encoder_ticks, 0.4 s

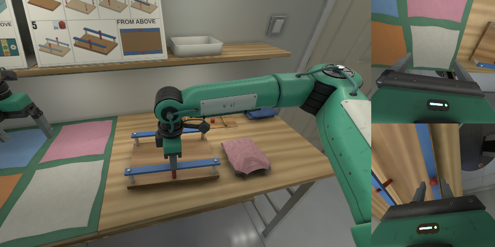R joints 102 22 -96 111 -81 84 -1, 476 -8 118, 1 0 -100, -100 0 -1, 40. L joints 108 67 -90 105 101 -104 39, 529 403 221, 0 0 -100, 1 -100 0, 110. Torso joints 542. Base. Head -7 38. Camera 141 -8 526, 78 -9 -61, -12 -99 0
3209,2293,955,3314,1129,3006,2033,40,3277,2816,1027,3242,3200,864,2494,110,542,0,0,2048,1971,2477

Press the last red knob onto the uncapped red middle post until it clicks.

3226,2343,947,3256,1100,3013,1928,40,3276,2816,1026,3243,3199,865,2495,110,543,0,0,2048,1971,2477
